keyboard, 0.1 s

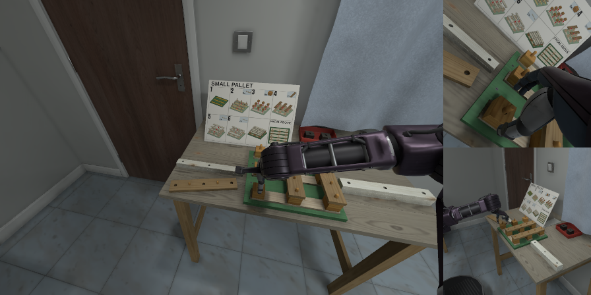R 123 417 356, 0 100 0, 20 0 98, 60, tips 13 3 105, 20 75 105, 6 75 105, -9 34 52, -18 33 47. Base. Camera 488, 0 62 79, 100 0 0

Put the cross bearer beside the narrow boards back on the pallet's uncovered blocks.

> a20 r2 w5 q1 ring 0 0 1
